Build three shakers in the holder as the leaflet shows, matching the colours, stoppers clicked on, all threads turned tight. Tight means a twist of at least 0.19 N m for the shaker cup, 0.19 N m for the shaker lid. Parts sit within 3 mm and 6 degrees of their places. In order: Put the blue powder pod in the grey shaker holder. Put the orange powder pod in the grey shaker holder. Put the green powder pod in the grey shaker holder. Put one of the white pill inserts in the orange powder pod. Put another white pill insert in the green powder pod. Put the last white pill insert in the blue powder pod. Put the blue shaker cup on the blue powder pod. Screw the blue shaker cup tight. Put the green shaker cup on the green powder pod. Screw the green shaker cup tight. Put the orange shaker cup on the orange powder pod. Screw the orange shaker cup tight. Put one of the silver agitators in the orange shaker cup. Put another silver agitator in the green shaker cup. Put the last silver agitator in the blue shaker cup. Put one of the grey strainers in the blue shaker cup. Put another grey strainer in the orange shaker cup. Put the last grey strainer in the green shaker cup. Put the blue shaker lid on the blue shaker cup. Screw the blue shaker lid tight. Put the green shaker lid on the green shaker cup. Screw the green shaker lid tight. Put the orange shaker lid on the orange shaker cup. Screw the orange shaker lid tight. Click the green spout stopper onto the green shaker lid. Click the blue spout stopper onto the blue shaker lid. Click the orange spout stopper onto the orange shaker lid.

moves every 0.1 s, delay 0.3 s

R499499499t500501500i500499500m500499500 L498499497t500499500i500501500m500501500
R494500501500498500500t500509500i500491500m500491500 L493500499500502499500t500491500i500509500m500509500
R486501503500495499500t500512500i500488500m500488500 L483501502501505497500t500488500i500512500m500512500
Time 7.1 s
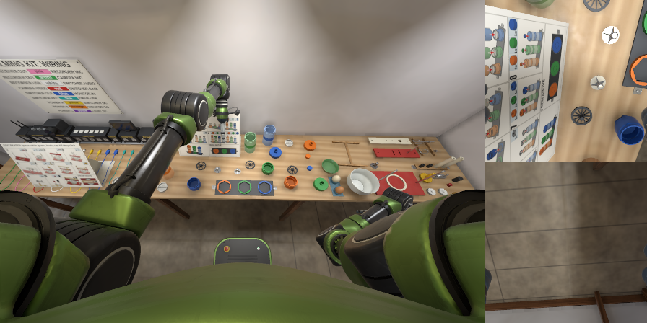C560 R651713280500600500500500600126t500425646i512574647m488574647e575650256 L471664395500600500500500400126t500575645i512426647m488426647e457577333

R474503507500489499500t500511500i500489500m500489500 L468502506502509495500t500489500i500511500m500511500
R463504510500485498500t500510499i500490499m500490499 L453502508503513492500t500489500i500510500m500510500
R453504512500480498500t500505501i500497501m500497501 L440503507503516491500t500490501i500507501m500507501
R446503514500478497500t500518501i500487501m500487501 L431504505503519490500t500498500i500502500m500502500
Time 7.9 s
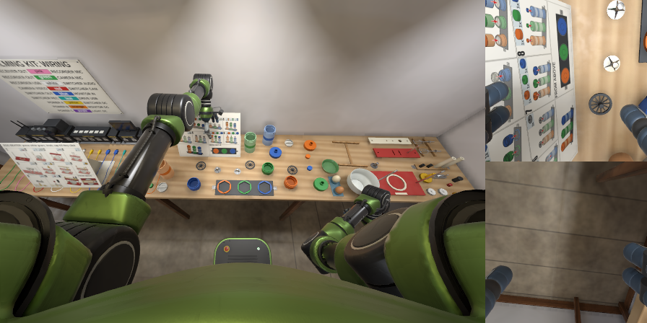C560 R633715285503600500473501596085t500450647i512552648m488552648e559653248 L449666399513599502478504403096t500557646i512444647m488444647e443580334

R442495513499474499500 L426507484500523491500e460532486
R443494512500474499500 L427509479500523492500e462525488
R444493512500475500500 L429510476500524493500e464517488
R445493511500475500500 L431512473500524493500e466516487
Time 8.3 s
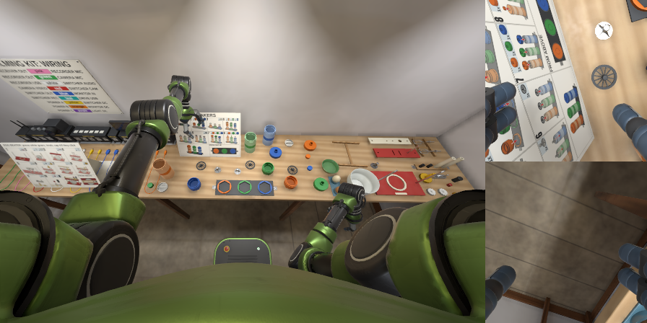C560 R615714290505600499448503585093t500444646i512555647m488555647e548653239 L426669398524597498455509411091t500554646i512446647m488446647e430586332

R447493509499475500500 L433514470500523494500e468523484
R448492509499475500500 L435516466499523495500e472534477
R450492508500475501500 L438517462499522497500e476545472
R451491507500474501500 L441518458499522498500e480549468
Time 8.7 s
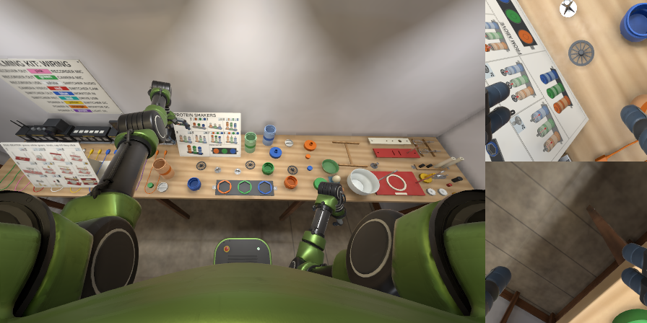C560 R596712294507600500425505566095t500443646i512556647m488556647e545652228 L402673389531595490433514427095t500557645i512444646m488444646e420592328

R452491506500474501500 L445519454500521499500
R453491506499474501500 L449519451500520500500
R454491506499475502500 L455519447501518501500
R455491506499475502500 L461517444501517502500
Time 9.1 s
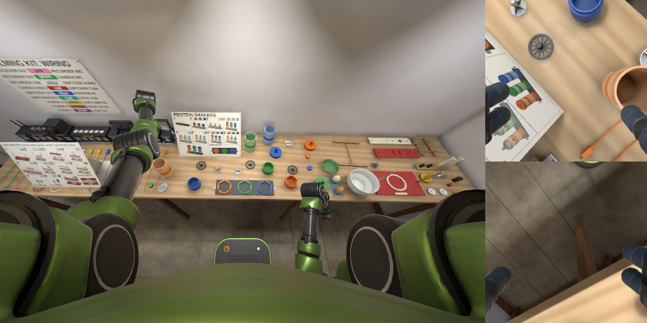C560 R583709297507600501411506545095t500443646i512556647m488556647e547650219 L386678379531594483420516442095t500557645i512444646m488444646e413607319

R455492505499475502500 L467515440501515503500
R456491505499474502500 L473513438501514504500
R456491505499474502500 L479510435501512505500
R456491505499475502500 L485507433501511506500
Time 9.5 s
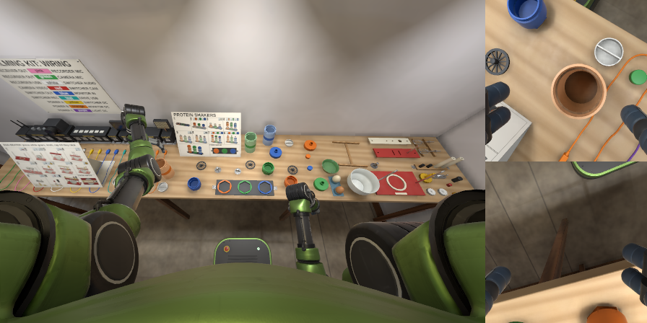C560 R566706299506600501401505516095t500443645i512556647m488556647e554649215 L371685360526594478410515460095t500557645i512444646m488444646e411624304

R455490505499475502500 L490503430502509507500
R455490505499475502500 L495500428502508507500
R455490504499474502500 L498497426503506507500
R454489503499475503500 L502494425503505507500
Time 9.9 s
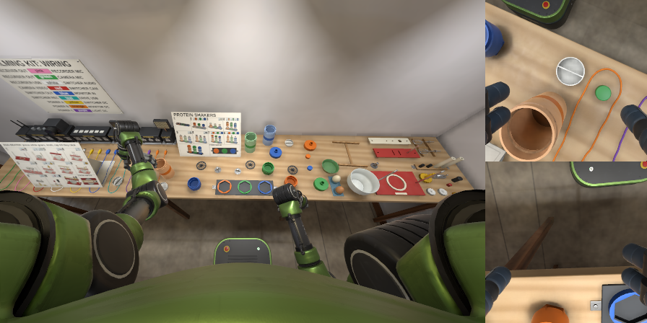C560 R554703301504600501400504492095t500443645i512556647m488556647e561649216 L366687343518596478405511470095t500557645i512444646m488444646e416639286

R455489502499475503500 L504491425503503507500
R457489501499477502500 L507489425503501507500
R462491499499479502500 L509487425504499507500
R468492499499483502500 L510487425505497507500
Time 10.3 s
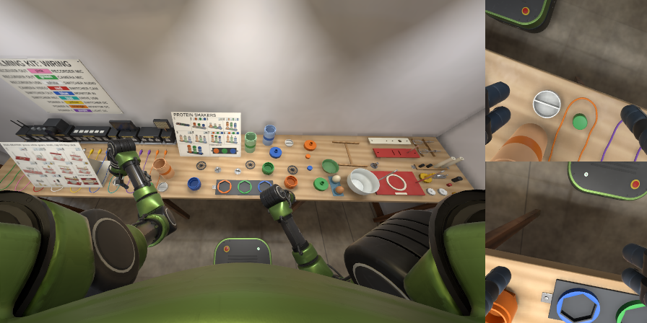C560 R538700303502600501407502463095t500443645i512556647m488556647e565650221 L365686317509598481403504476095t500557645i512444646m488444646e425649266

R478494498499488501500 L509489425506494506500
L507492425507491506500
L504499429508488504500
R499500499500499501500 L500507436509484503500
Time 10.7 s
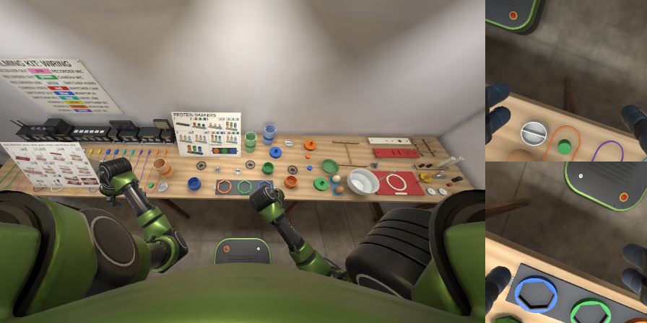C560 R529698303501600500415501448095t500443645i512556647m488556647e566651225 L367682297503599486403499474095t500557645i512444646m488444646e437653248

L497512448508484502500
L495514461507485501500
L496511474505490501500
hold
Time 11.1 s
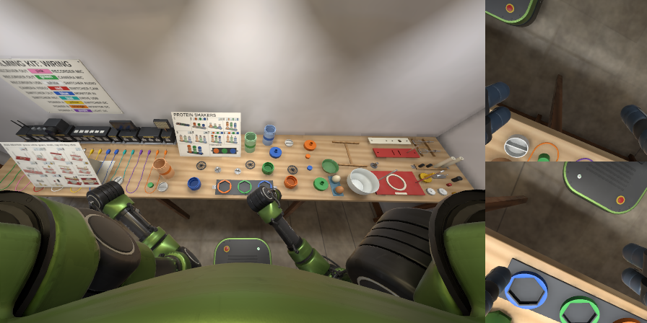C560 R527697303500600500416500445095t500443645i512556647m488556647e566651226 L367683277501600496408499460095t500557645i512444646m488444646e449653237

hold
L500501498500499500500
hold
hold
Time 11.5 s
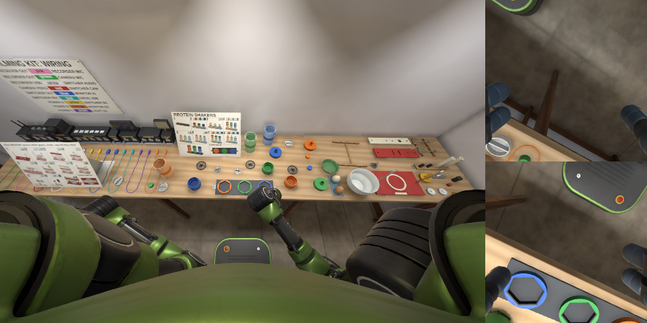C560 R527698303500600500416500445095t500443645i512556647m488556647e566651226 L366686271500600500412500452095t500557645i512444646m488444646e453653236

R500499499
hold
B500501500
B503507500
B509517500
B515529500
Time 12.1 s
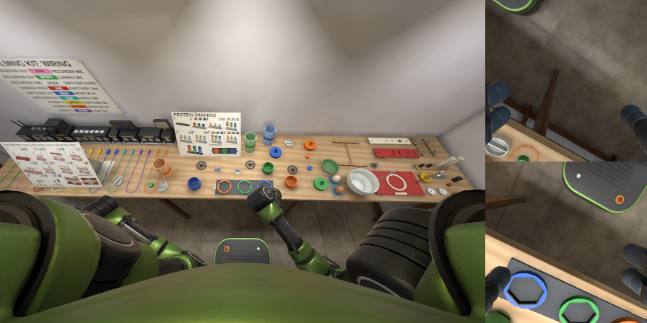C560 R527697303500600500416500445095t500443645i512556647m488556647e566651226 L366686271500600500412500452095t500557645i512444646m488444646e453653236

B520539500
B524548500
B527554500
B529558500
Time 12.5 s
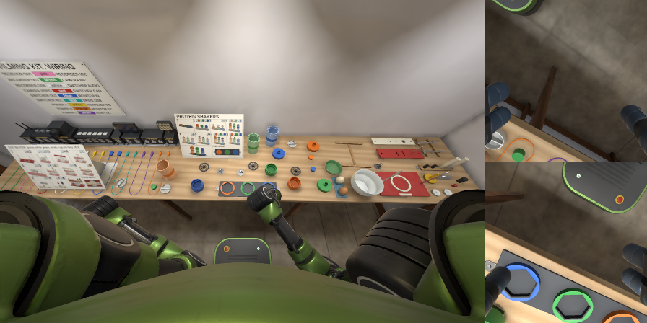C560 R526697303499600500416500445095t500443645i512556647m488556647e563651227 L365686272500600500412500452095t500557645i512444646m488444646e450653238

B530560500
B529559500
B527555499
B525549499
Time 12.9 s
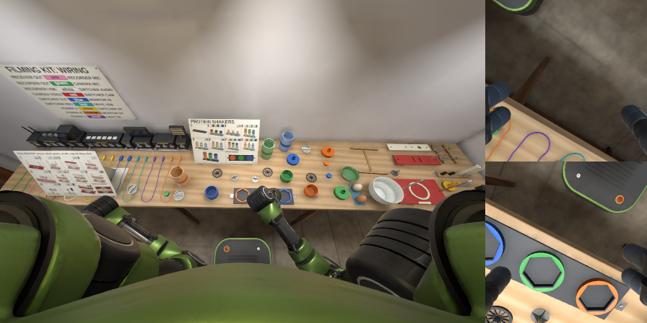C560 R527697303500600500416500445095t500443645i512556647m488556647e569651224 L367686271500600500412500452095t500557645i512444646m488444646e456653235

B521541500
B516531500
B510520500
hold
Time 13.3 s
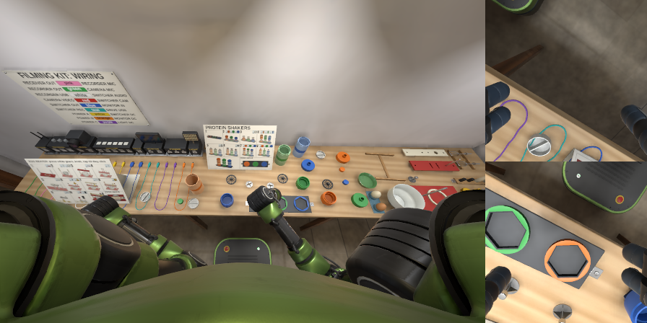C560 R528697302500600500416500445095t500443645i512556647m488556647e569651224 L367687271501600500412501452095t500557645i512444646m488444646e456653234

hold
hold
hold
R498500501
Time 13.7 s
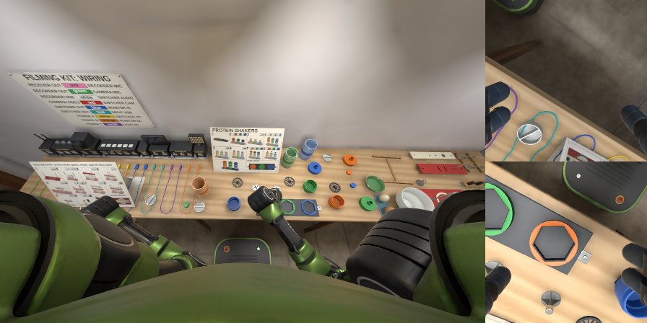C560 R528697302500600500416500445095t500443645i512556647m488556647e568651225 L368687271501600500412500452095t500557645i512444646m488444646e455653235

hold
hold
hold
hold
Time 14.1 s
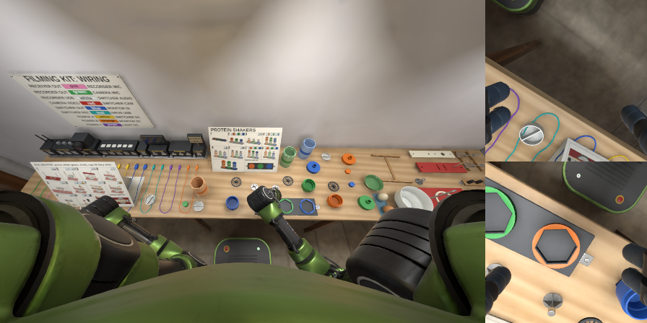C560 R527697303500600500416500445095t500443645i512556647m488556647e566651226 L366686271500600500412500452095t500557645i512444646m488444646e453653236

hold
R493504498
R482510497
R468518496
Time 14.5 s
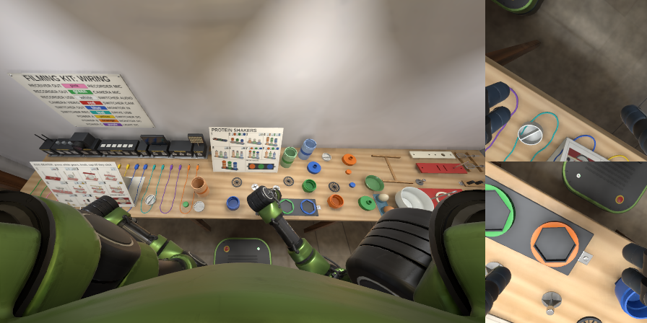C560 R527697303500600500416500445095t500443645i512556647m488556647e566651226 L366686271500600500412500452095t500557645i512444646m488444646e453653236

R457523494500499500500
R450527493
R447529492
R447529492
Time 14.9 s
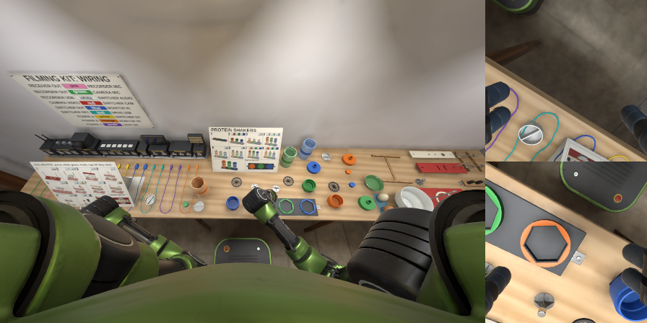C560 R519702302500600500416500445095t500443645i512556647m488556647e565652230 L366686271500600500412500452095t500557645i512444646m488444646e453653236

R449528492
R456524493
R465519494500499501500
R478512496
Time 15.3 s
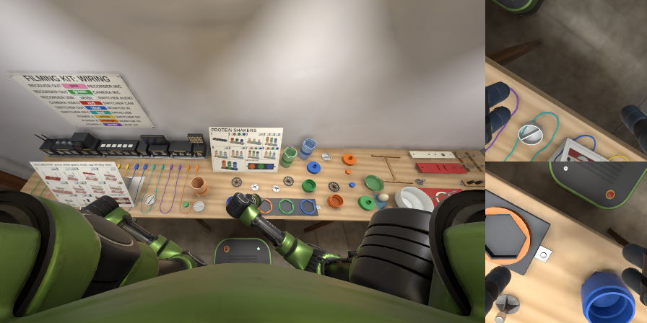C560 R503711300501600500417501445095t500443645i512556647m488556647e558653239 L366686271500600500412500452095t500557645i512444646m488444646e453653236

hold
hold
hold
hold
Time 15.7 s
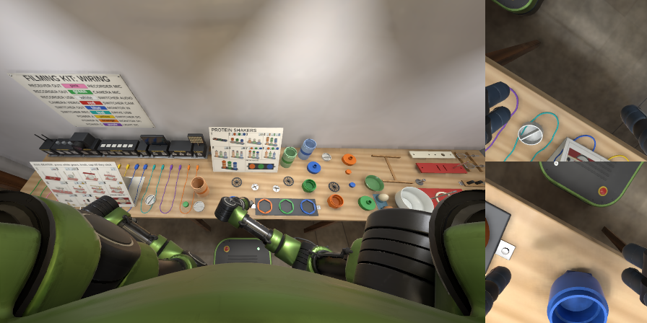C560 R494716298500600500417500444095t500443645i512556647m488556647e553654243 L367687271500600500412500452095t500557645i512444646m488444646e453653236

hold
R492502511
R484505524
R474511538
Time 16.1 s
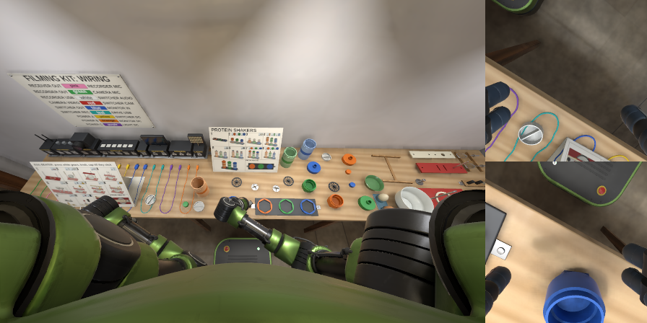C560 R494716298500600500417500444095t500443645i512556647m488556647e552654243 L366686271500600500412500452095t500557645i512444646m488444646e453653236

R470516544
R475523538
R483527525500500500500t500504500i500496500m500496500
R492522512t500512500i500489500m500489500
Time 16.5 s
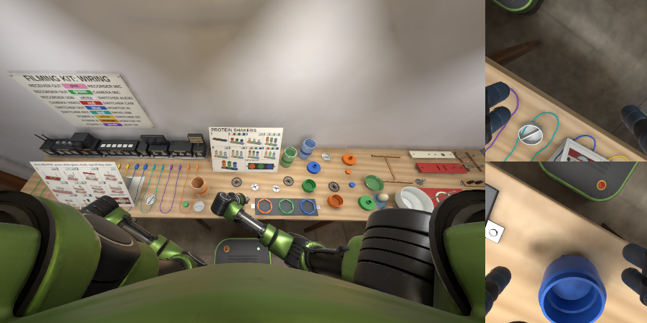C560 R487719308500600500417500444095t500443645i512556647m488556647e543653249 L366686271500600500412500452095t500557645i512444646m488444646e453653236

R498514504t500512500i500489500m500489500
Rt500512500i500489500m500489500
Rt500501500i500499500m500499500
Rt500505500i500496500m500496500
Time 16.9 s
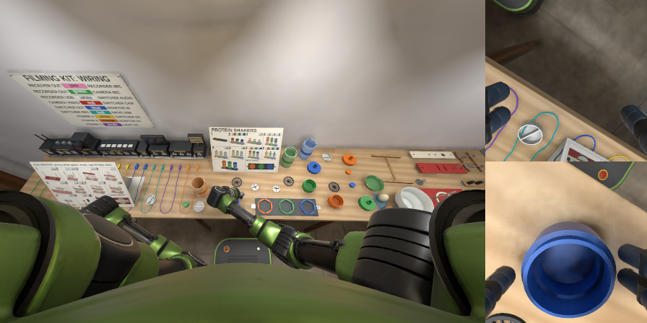C560 R483726314500600500417500444076t500453646i512546647m488546647e537652254 L367686271500600500412500452095t500557645i512444646m488444646e453653236

Rt500510499i500492499m500493499
Rt500517498i500487499m500487499
hold
Rt500517498i500485499m500486499
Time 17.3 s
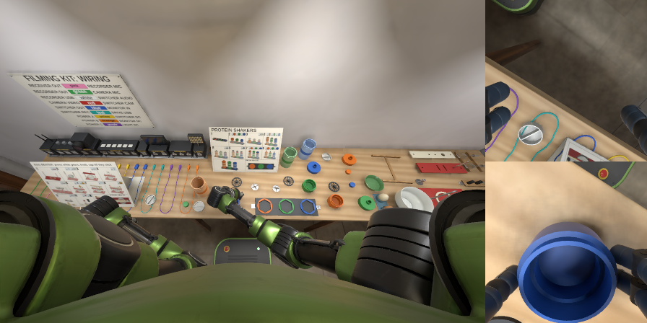C560 R483727314500600500417500444070t500457646i512544647m488544647e537652255 L367686271500600500412500452095t500557645i512444646m488444646e453653236

hold
R501499498t500516498
R501498498
hold
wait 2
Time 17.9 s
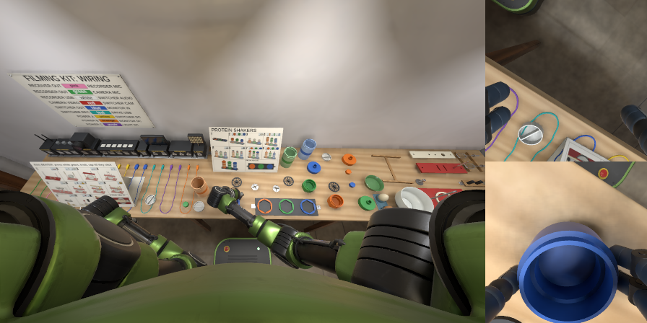C560 R483727314500600500417500444067t500458645i512543647m488543647e537652255 L367686271500600500412500452095t500557645i512444646m488444646e453653236

R505489499
R511478499
R528471499500499500500
R546470499499498500500
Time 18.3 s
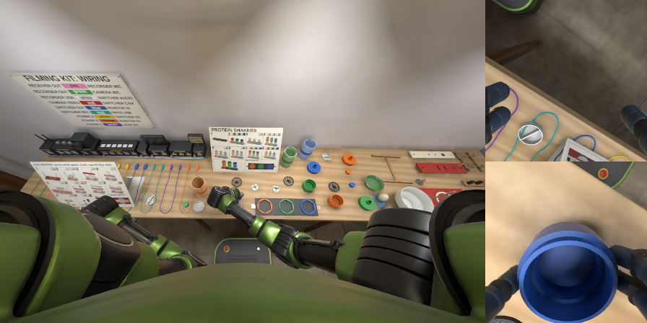C560 R483726314500600500417500444067t500458645i512543647m488543647e537652254 L367686271500600500412500452095t500557645i512444646m488444646e453653236

R562474501499497500500
R571480503500497500500
R575486505500497500500
R576490506500497500500
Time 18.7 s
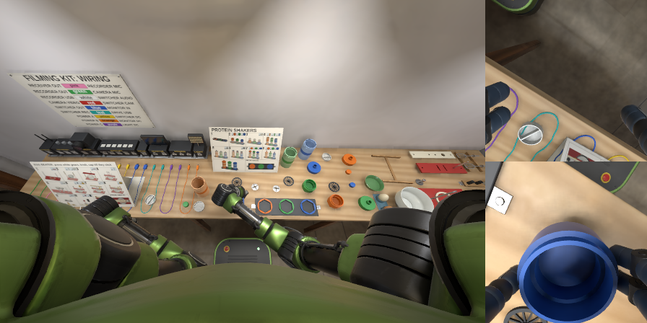C560 R494717314500600499418499443067t500458645i512543647m488543647e546653249 L367687271500600500412500452095t500557645i512444646m488444646e453653236

R576493507500496500500
R576495507501496500500
R576497507501496500500
R576498506501496499500
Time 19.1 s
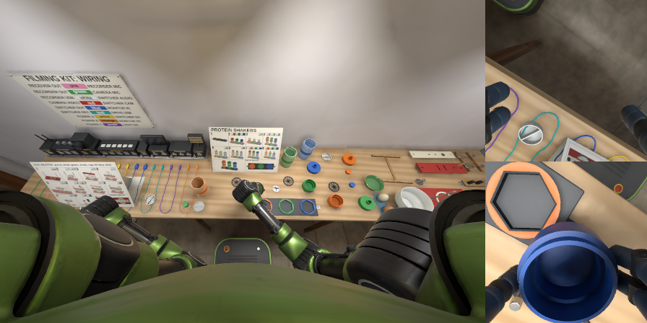C560 R520713317499600498421498439067t500458645i512543647m488543647e556653238 L366686271500600500412500452095t500557645i512444646m488444646e453653236

R576499504
R577500502501496499500
R577501499
R577502495500496499500
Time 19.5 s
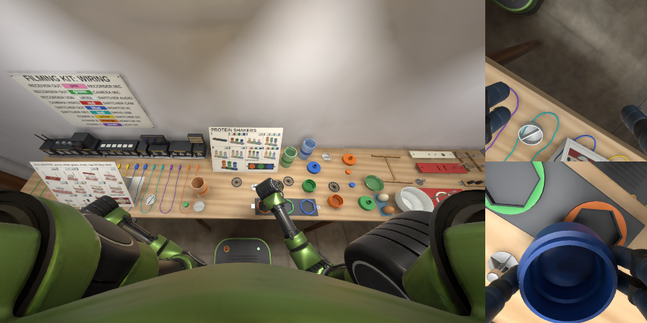C560 R540713319498600498423498436067t500458645i512543647m488543647e558652228 L366686271500600500412500452095t500557645i512444646m488444646e453653236

R576504491500496499500
R575505487500496499500
R573508482501497499500
R569511478501497499500
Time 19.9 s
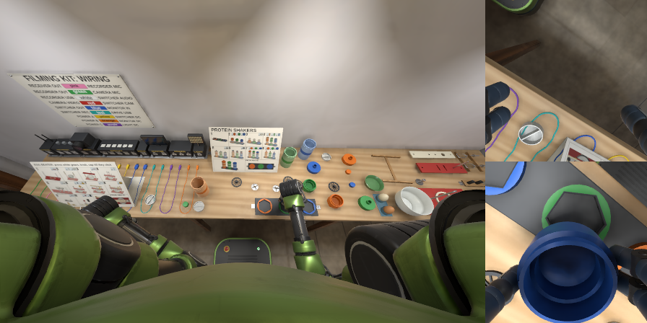C560 R564713318498600498425497433067t500458645i512543647m488543647e552651221 L366686271500600500412500452095t500557645i512444646m488444646e453653236

R556516479
R540519483
R523516490500499499500
R511510495
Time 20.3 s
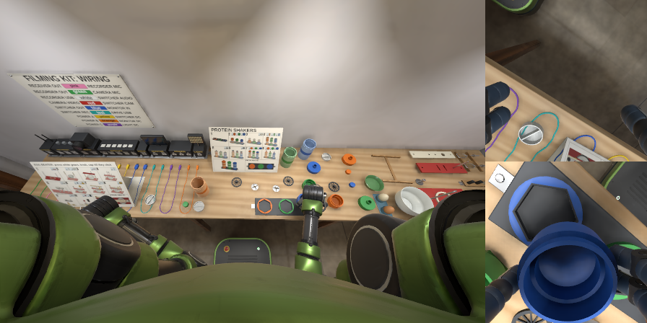C560 R587717312498600498428498431067t500458645i512543647m488543647e543651221 L366686271500600500412500452095t500557645i512444646m488444646e453653236

hold
hold
hold
hold
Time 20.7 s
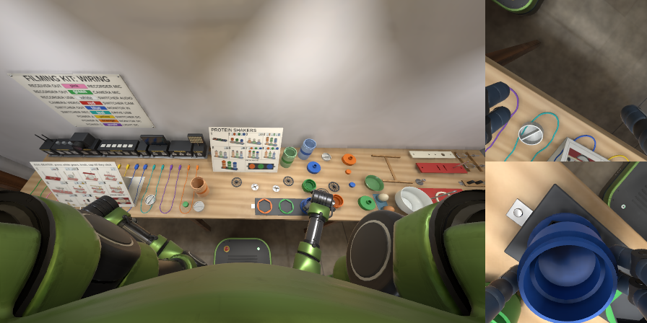C560 R591720310499600498428498430067t500458645i512543647m488543647e541651222 L366686271500600500412500452095t500557645i512444646m488444646e453653236

hold
hold
R500500500
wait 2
R499500501
R499501502501499500500
R499503502
R500506501
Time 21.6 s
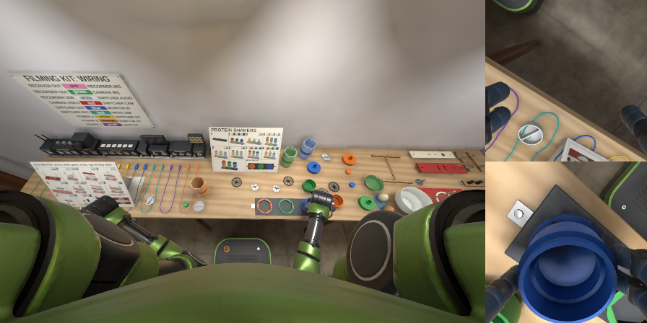C560 R591721310499600498428498430067t500458645i512543647m488543647e541651223 L366686271500600500412500452095t500557645i512444646m488444646e453653236

R500508500
R500509499
R500510499
R500510499
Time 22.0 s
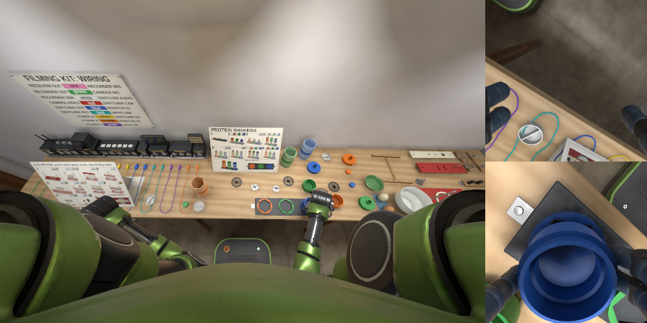C560 R591722311499600499429499430067t500458645i512543647m488543647e541651223 L366686271500600500412500452095t500557645i512444646m488444646e453653236

hold
R500507500
R500503501
R500501500
